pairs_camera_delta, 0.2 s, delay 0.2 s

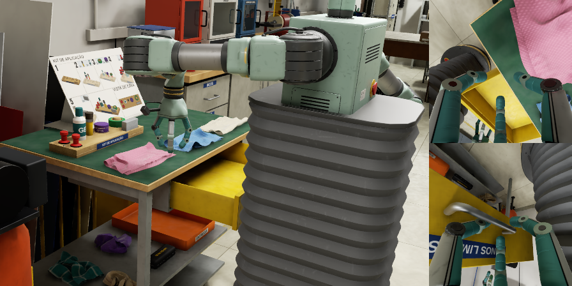R 215 159 1733, -69 72 8, -2 9 -100, 39, tips 0 -27 146, 24 14 147, -24 14 147. L -131 6 1561, -6 95 30, -88 -20 44, 54, tips 0 35 146, 31 -18 146, -30 -17 147. Base. Camera 1382, 6 -95 -31

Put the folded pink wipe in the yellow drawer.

R: position x=+7 y=-31 z=-4 rotation rx=+0.0 ry=+0.0 rz=+0.1 grip=+1 thumb thumb_x=+0 thumb_y=+0 thumb_z=+1 index index_x=+0 index_y=+1 index_z=+0 middle middle_x=+0 middle_y=+0 middle_z=+0 | L: position x=+0 y=+0 z=+0 grip=-1 thumb thumb_x=+0 thumb_y=+0 thumb_z=+0 index index_x=+0 index_y=+0 index_z=+0 middle middle_x=+0 middle_y=+0 middle_z=+0 | base forward=+0 left=+0 turn_left=+0.0
